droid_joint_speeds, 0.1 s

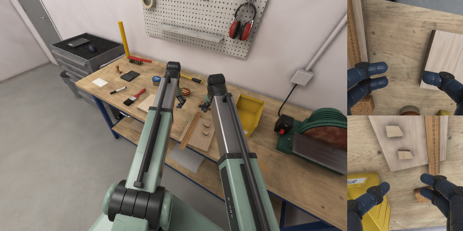R joints -34 100 198 -8 -88 -53, 616 170 144, 25 0 -97, 7 100 2, 46, tips 0 -32 145, 12 31 147, -12 30 146. L joints 23 100 148 0 -100 -106, 565 389 125, 0 0 -100, -11 99 0, 46, tips 0 32 130, 12 -31 131, -12 -31 131. Torso joints 664. Camera 27 44 733, 57 36 -74, 54 -84 0

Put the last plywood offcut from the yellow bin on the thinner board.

done
